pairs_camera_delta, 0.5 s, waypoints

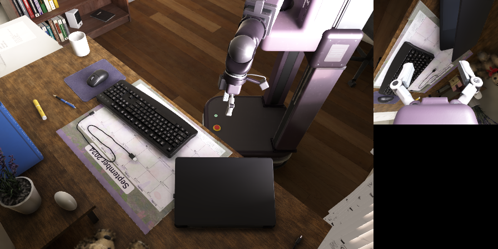R 126 -54 876, -13 78 61, 1 62 -79, 70. Camera 913, 1 -60 -80

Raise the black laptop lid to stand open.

position x=-2 y=+78 z=+102 rotation rx=-0.7 ry=-0.3 rz=+0.2
